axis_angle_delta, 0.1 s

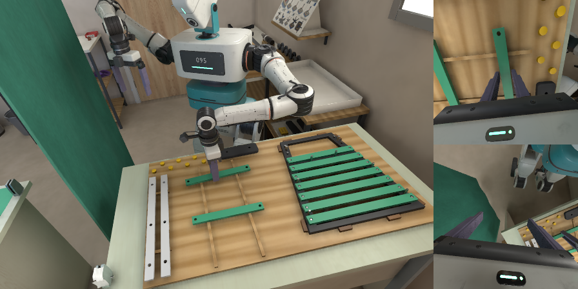R 311 -250 266, 0 0 -100, 0 100 0, 128. L 454 168 35, 0 0 -100, -79 -61 0, 34. Base. Camera 1015 508 724, -67 -38 -64, -41 91 -10

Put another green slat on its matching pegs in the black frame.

right position: 0.0 0.0 0.0
left position: 0.0 0.0 0.0; rotation: -0.58 -0.76 0.30 0.1; gripper: 0.0
base: 0.0 0.0 0.0
